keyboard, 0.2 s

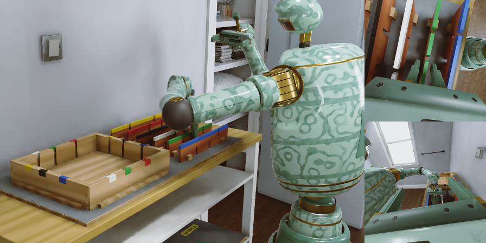R 180 181 1820, -40 7 -91, -91 -10 40, 110. L 44 501 1619, 22 91 34, 83 0 -55, 28. Base. Camera 556, 1 27 96, 100 -3 0

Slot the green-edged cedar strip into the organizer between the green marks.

L> d1 s1 x28
